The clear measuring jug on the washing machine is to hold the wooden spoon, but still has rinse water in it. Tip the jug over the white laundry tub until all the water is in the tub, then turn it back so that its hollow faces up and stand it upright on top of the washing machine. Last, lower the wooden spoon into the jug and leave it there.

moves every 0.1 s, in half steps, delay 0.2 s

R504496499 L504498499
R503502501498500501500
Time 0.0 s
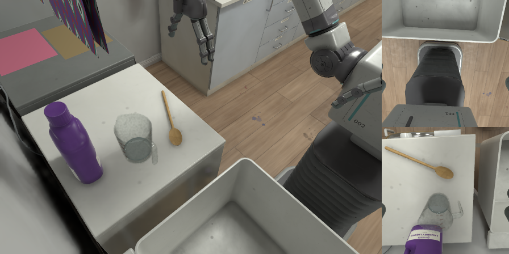C551 R506603400500600500564500424126t500425646i512574647m488574647e578564459 L592593323500600500436500577126t500575645i512426647m488426647e673557280

R499510503495498503500
R492524505491496508500
R485538510484494513500
R480552513479492516500
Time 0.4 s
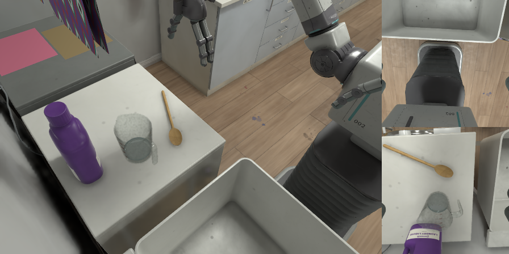C551 R505606400497600496566499425126t500425646i512574647m488574647e578566462 L592593323500600500436500577126t500575645i512426647m488426647e673557280

R475560514474490519500
R473568513474490522500
R473570513474490522500
R475568514474490522500
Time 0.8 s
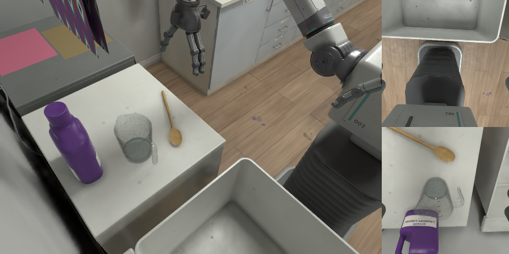C551 R498620403484596478571495430126t500425646i512574647m488574647e578581477 L592593323500600500436500577126t500575645i512426647m488426647e673557280

R474568512474490522500
R475568509473490520500
R474568512473490520500
R474572512474490522500
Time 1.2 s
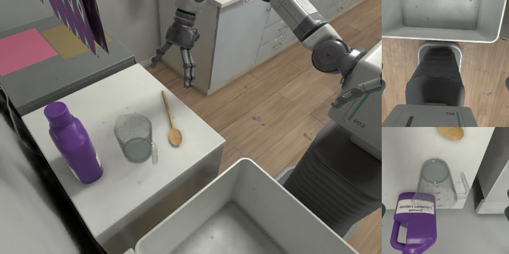C551 R492633405474588460577494436126t500425646i512574647m488574647e579596487 L592593323500600500436500577126t500575645i512426647m488426647e673557280

R472572511474490522500
R472570509473490520500
R473570506473490520500
R472568501474490522500
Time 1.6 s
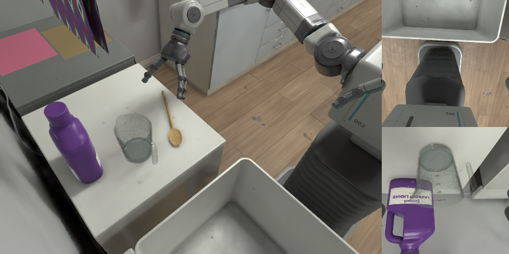C551 R485651406465570438583493445126t500425646i512574647m488574647e585607494 L592593323500600500436500577126t500575645i512426647m488426647e674557280

R475566498474490522500
R476562492474490522500
R480554487477492520500
R484544487482494516500
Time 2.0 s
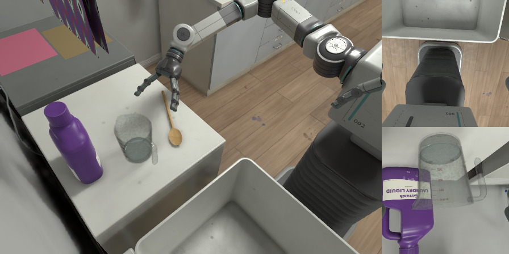C551 R479663406461552424588496452126t500425646i512574647m488574647e584615495 L592593323500600500436500577126t500575645i512426647m488426647e673557280

R488532486487496513500
R493520486489496509500
R497512488493498507500
R500504493
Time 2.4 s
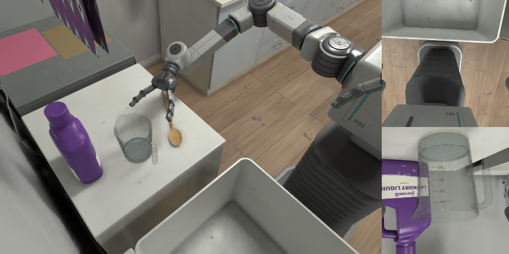C551 R475672402460538416590499457126t500425646i512574647m488574647e581625494 L592593323500600500436500577126t500575645i512426647m488426647e674557280

R503500498498500501500
hold
hold
hold
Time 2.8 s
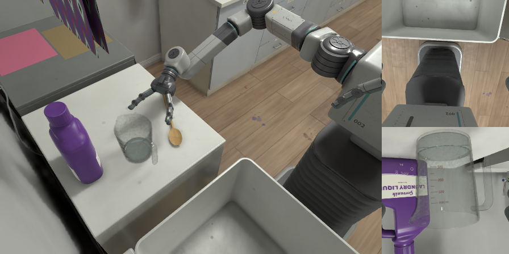C551 R474674401460534415590500457126t500425646i512574647m488574647e579627493 L592593323500600500436500577126t500575645i512426647m488426647e674557280

hold
hold
R504492499
R506492498
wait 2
R499500491
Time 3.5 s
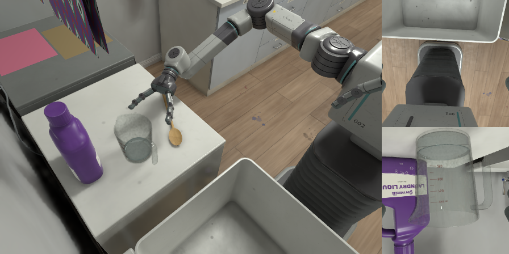C551 R474673401460534415590500457126t500425646i512574647m488574647e580627493 L592593323500600500436500577126t500575645i512426647m488426647e673557280

R491504479
R481512460
R474518445
R470522436501498502500
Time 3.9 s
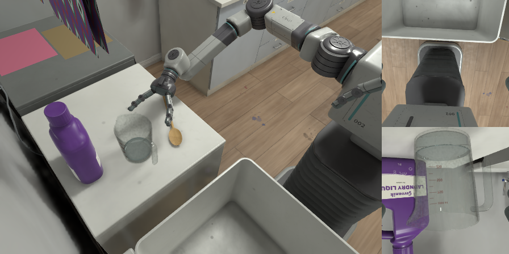C551 R473675398460534415590500457126t500425646i512574647m488574647e576627491 L592593323500600500436500577126t500575645i512426647m488426647e673557280

R472524435
R475520444
R483514459
R489508469500502500500
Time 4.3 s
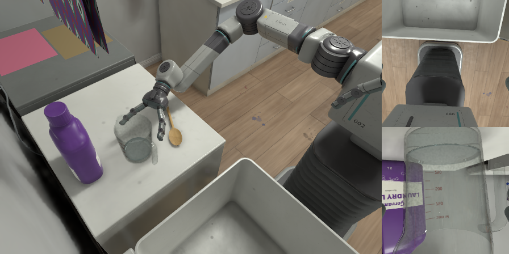C551 R466680384461534414591500459126t500425646i512574647m488574647e565628482 L592593323500600500436500577126t500575645i512426647m488426647e673557280

R494502480
R497498492
hold
hold
